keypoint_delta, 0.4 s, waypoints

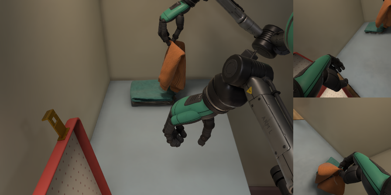R 68 393 1004, -1 100 0, -99 -1 -13, 0, tips 17 45 121, 23 58 126, 5 55 124, -13 51 122, -27 53 109. L 77 427 516, 5 100 8, 88 -1 -48, 29, tips 15 -25 124, 21 -69 125, 4 -69 125, -13 -69 122, -27 -71 109. Base. Camera 630, -3 53 85, 100 5 0

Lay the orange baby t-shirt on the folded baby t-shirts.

R504501512500501502501501502t502523488i497481492m500493497r500500499l500501500 L500500500t500500500i500499500m500499500r500500500l500500500 B500500500
